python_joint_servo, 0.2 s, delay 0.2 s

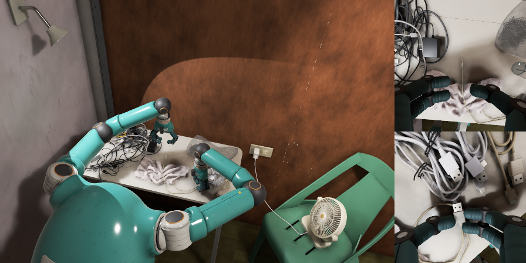R joints 107 64 -73 107 87 -85 -164, 510 -154 5, 0 0 -100, -62 -79 0, 9, tips 0 -15 129, 12 13 131, -12 10 130. L joints 107 37 -42 81 70 -115 162, 594 75 118, 6 2 -100, 24 -97 0, 27, tips 0 22 130, 12 -22 130, -12 -22 130. Torso joints 297. Camera -448 -496 1249, 70 27 -66, 41 -91 6
right.servo_j([1.865, 1.116, -1.274, 1.873, 1.524, -1.484, -2.863])
right.gripper.move(0.009)
right.move_thumb(0.000, -0.015, 0.129)
right.move_index(0.012, 0.013, 0.131)
right.move_middle(-0.012, 0.010, 0.130)
left.servo_j([1.869, 0.652, -0.726, 1.411, 1.216, -2.009, 2.823])
left.gripper.move(0.027)
left.move_thumb(0.000, 0.022, 0.130)
left.move_index(0.012, -0.022, 0.130)
left.move_middle(-0.012, -0.022, 0.130)
torso.move(0.297)

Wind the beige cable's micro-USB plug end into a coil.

right.servo_j([1.865, 1.117, -1.274, 1.873, 1.524, -1.484, -2.863])
right.gripper.move(0.028)
right.move_thumb(0.000, -0.022, 0.129)
right.move_index(0.012, 0.022, 0.131)
right.move_middle(-0.012, 0.022, 0.131)
left.move_thumb(0.000, 0.023, 0.130)
left.move_index(0.012, -0.021, 0.130)
left.move_middle(-0.012, -0.021, 0.130)
